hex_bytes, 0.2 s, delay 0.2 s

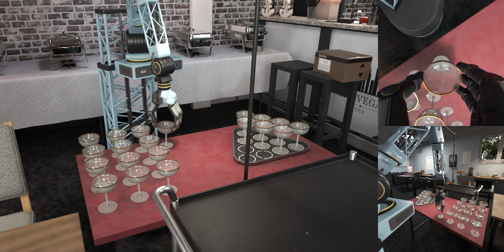R -119 574 1392, 0 100 0, 98 0 -20, 80, tips 0 -49 176, 30 44 178, 0 54 178, -30 44 178. Base. Camera 689, 0 39 92, 100 1 0

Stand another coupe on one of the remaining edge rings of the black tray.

7F39127247F97FD878929800800800800800800800800800800800800800800800
